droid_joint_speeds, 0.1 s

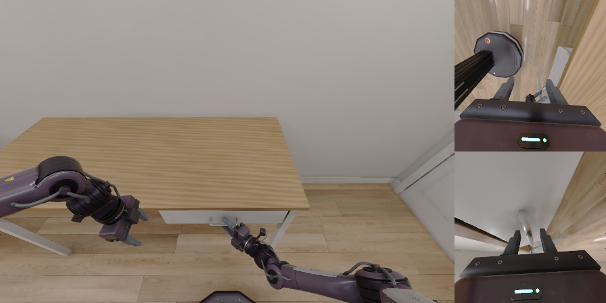R joints 21 26 -93 64 39 18 -31, 443 11 718, 66 73 -18, -26 0 -97, 40. L joints 106 81 -121 128 -67 0 45, 340 274 926, 0 -21 -98, 100 2 0, 66. Torso joints 769. Base. Head 0 45. Camera 136 1 1483, 70 0 -71, 0 -100 0

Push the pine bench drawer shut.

[0.00, 0.00, 0.00, 0.00, 0.00, 0.00, 0.00, 0.64, 0.00, 0.00, 0.00, 0.00, 0.00, 0.00, 0.00, 0.40, 0.000, 0.000, 0.000, 0.00, 0.00, 0.00]
